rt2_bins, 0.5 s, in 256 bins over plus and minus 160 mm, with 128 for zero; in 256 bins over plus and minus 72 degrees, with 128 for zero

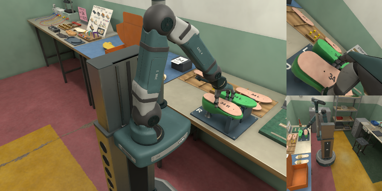R 138 424 126, 6 3 -100, 14 99 3, 69, tips 16 4 124, 24 85 125, 7 90 125. Base. Camera 558 -409 748, -65 52 -55, 64 77 -4

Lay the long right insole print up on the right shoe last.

0 128 127 124 128 128 128 112 128 128 128 128 128 128 128 128 128 128 128 128
